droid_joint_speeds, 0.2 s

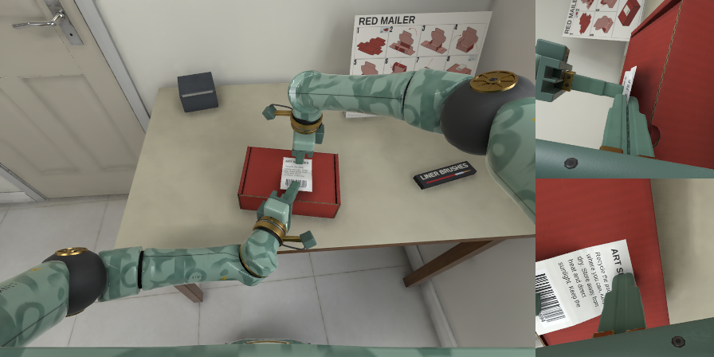R joints 87 7 -113 54 119 -77 -15, 565 -84 88, 0 0 -100, 99 -11 0, 0. L joints 39 15 -91 87 -40 -63 34, 473 -65 90, 89 -44 -13, -15 -1 -99, 0. Torso joints 364. Base. Head 0 55. Camera 128 0 620, 57 0 -82, 0 -100 0

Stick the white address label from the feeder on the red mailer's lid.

[-0.03, -0.01, 0.00, -0.03, -0.02, 0.02, -0.02, 1.00, 0.00, 0.00, 0.00, 0.00, 0.00, 0.00, 0.00, 1.00, -0.001, 0.000, 0.000, 0.00, 0.00, 0.00]
